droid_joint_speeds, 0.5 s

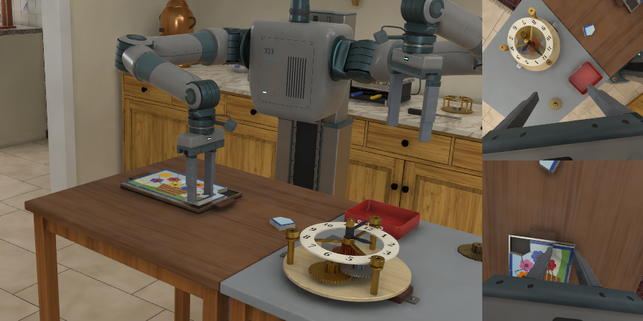R joints 92 10 -100 87 -88 80 -8, 614 34 43, 0 0 -100, 99 -10 0, 53. L joints 118 70 -96 95 -79 109 -16, 530 524 283, 0 0 -100, -67 -74 0, 125. Torso joints 657. Base. Camera 1874 923 607, -82 -50 -29, -53 85 4

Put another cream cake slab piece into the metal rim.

[-0.02, 0.00, -0.01, 0.00, -0.02, -0.01, 0.01, 0.63, 0.00, 0.00, 0.00, 0.00, 0.00, 0.00, 0.00, 0.02, 0.000, 0.000, 0.000, 0.000]
